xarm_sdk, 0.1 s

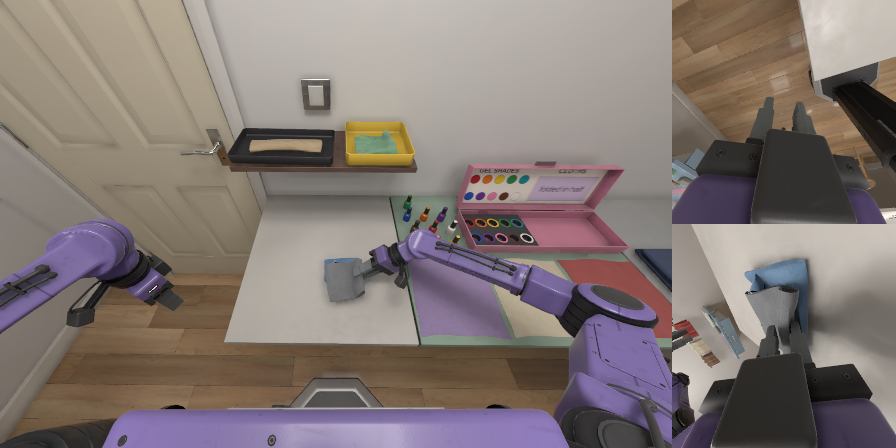R 463 -76 42, -6 74 -67, 6 -67 -74, 20. L 326 379 183, 0 1 -100, -50 -87 0, 30. Base. Head 0 50. Camera 127 0 683, 64 0 -77, 0 -100 0
right.set_servo_cartesian([462.8, -75.7, 41.9, -132.1, -0.1, 5.0])
right.set_gripper_position(179)
left.set_servo_cartesian([326.1, 379.3, 182.6, -179.7, 0.2, -29.9])
left.set_gripper_position(267)
base.move(0.0, 0.0, 0.0)
head.move(-0.1, 49.9)

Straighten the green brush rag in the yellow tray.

right.set_servo_cartesian([461.9, -72.6, 44.8, -132.2, -0.1, 5.0])
right.set_gripper_position(273)
left.set_servo_cartesian([326.0, 379.4, 182.6, -179.8, 0.2, -29.9])
base.move(0.2, 0.0, 0.0)
